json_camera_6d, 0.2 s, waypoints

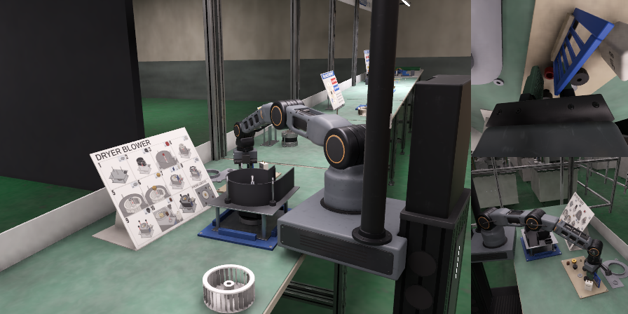R 42 69 1731, 3 96 26, 100 -4 6, 26. Base. Camera 550, -3 -96 -26
{"arm": {"position": [0.042, 0.069, 1.731], "rotation": [-0.071, -0.261, 0.963, 0.997, -0.043, 0.062], "gripper": 0.026}, "base": [0.000, 0.000, 0.000]}

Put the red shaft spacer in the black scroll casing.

{"arm": {"position": [0.042, 0.069, 1.731], "rotation": [-0.071, -0.261, 0.963, 0.997, -0.043, 0.062], "gripper": 0.000}, "base": [0.000, 0.000, 0.000]}
